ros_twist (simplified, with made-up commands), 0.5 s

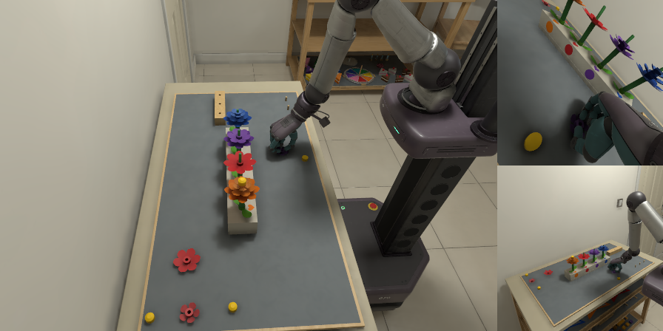R 461 -28 13, 0 0 -100, 94 34 0, 5, tips 18 32 106, 18 61 108, 6 43 71, -10 41 64, -21 39 57. Base. Camera 646 812 819, -6 -69 -72, -100 6 2

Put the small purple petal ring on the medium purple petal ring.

twist: {linear: {x: -0.001, y: 0.000, z: 0.012}, angular: {x: 0.00, y: 0.00, z: 0.00}}
gripper: {position: 0.000}
thumb: {thumb_x: 0.000, thumb_y: 0.000, thumb_z: 0.000}
index: {index_x: 0.001, index_y: -0.002, index_z: 0.002}
middle: {middle_x: 0.000, middle_y: 0.002, middle_z: -0.009}
ring: {ring_x: -0.002, ring_y: 0.002, ring_z: -0.007}
little: {little_x: 0.000, little_y: 0.003, little_z: -0.005}
cmd_vel: {linear: {x: 0.000, y: 0.000}, angular: {z: 0.000}}
